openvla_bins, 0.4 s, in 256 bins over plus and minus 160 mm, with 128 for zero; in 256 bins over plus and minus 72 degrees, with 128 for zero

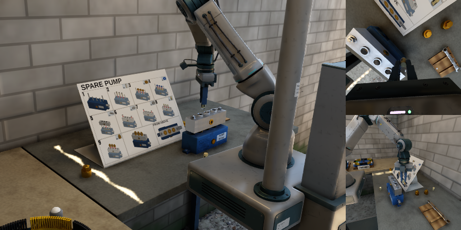R 123 -58 1464, -3 94 34, -17 -34 93, 14. Base. Camera 587, 4 -94 -33

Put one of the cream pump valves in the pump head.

151 109 95 130 81 111 16 128 128 128
